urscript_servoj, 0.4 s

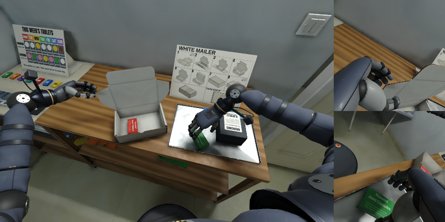R joints 34 65 -48 107 102 -71 -70, 405 -256 85, 0 0 -100, -12 99 0, 77, tips 15 0 125, 21 93 126, 4 93 125, -13 93 122, -27 92 108. L joints 36 27 -9 78 79 -65 28, 652 183 215, -4 -91 -42, -100 0 9, 36, tips 15 -21 124, 21 -72 125, 4 -72 125, -12 -73 121, -28 -75 109. Torso joints 728. Base. Head -14 50. Camera 125 -19 635, 62 -16 -77, -24 -97 0
servoj([0.5957, 1.1336, -0.8347, 1.8686, 1.7750, -1.2306, -1.2205]) # right
rq_move(49) # right
set_thumb([0.015, 0.000, 0.125]) # right
set_index([0.021, 0.093, 0.126]) # right
set_middle([0.004, 0.093, 0.125]) # right
set_ring([-0.013, 0.093, 0.122]) # right
set_little([-0.027, 0.092, 0.108]) # right
servoj([0.6211, 0.4705, -0.1636, 1.3679, 1.3791, -1.1296, 0.4893]) # left
rq_move(159) # left
set_thumb([0.015, -0.021, 0.124]) # left
set_index([0.021, -0.072, 0.125]) # left
set_middle([0.004, -0.072, 0.125]) # left
set_ring([-0.012, -0.073, 0.121]) # left
set_little([-0.028, -0.075, 0.109]) # left
set_torso([0.728])
set_base([0.000, 0.000, 0.0000])
set_head([-0.2460, 0.8733])

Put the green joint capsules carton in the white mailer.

servoj([0.5593, 1.0941, -0.8573, 1.8198, 1.7360, -1.1954, -1.2588]) # right
rq_move(50) # right
set_thumb([0.015, 0.001, 0.125]) # right
set_index([0.021, 0.092, 0.126]) # right
set_little([-0.027, 0.094, 0.107]) # right
servoj([0.6218, 0.4703, -0.1638, 1.3660, 1.3793, -1.1296, 0.4883]) # left
set_index([0.021, -0.073, 0.125]) # left
set_head([-0.2449, 0.8732])
